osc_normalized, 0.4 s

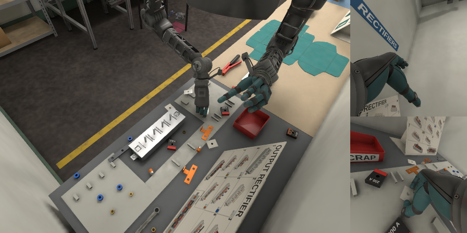R 212 13 -3, -2 11 -99, 97 23 1, 24, tips 17 19 107, 16 73 108, 6 44 74, -10 40 66. L 460 93 395, 77 -62 -15, -50 -44 -75, 96, tips 15 12 123, 21 -106 124, 4 -106 125, -13 -107 122. Base. Camera 843 51 805, -56 -16 -81, -31 95 3

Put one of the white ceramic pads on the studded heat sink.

[0.001, 0.003, -0.005, 0.000, 0.000, 0.000, 0.81, -0.001, 0.015, -0.008, 0.005, -0.019, -0.009, 0.000, 0.000, -0.028, 0.000, 0.000, -0.030, 0.000, 0.000, 0.000, 0.000, 0.000, 0.000, -1.00, 0.000, 0.000, 0.000, 0.000, 0.000, 0.000, 0.000, 0.000, 0.000, 0.000, 0.000, 0.000, 0.000, 0.000, 0.000]
